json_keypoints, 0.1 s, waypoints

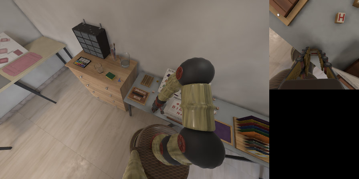R 358 21 32, 0 0 -100, 45 -89 0, 25. Base. Camera 43 200 960, 50 6 -86, 12 -99 0
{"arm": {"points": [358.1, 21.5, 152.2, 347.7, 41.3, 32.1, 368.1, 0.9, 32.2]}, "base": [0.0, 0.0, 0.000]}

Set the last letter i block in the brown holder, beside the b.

{"arm": {"points": [363.2, 25.8, 173.0, 353.4, 43.4, 53.0, 371.5, 7.4, 53.0]}, "base": [0.2, -0.2, 0.001]}
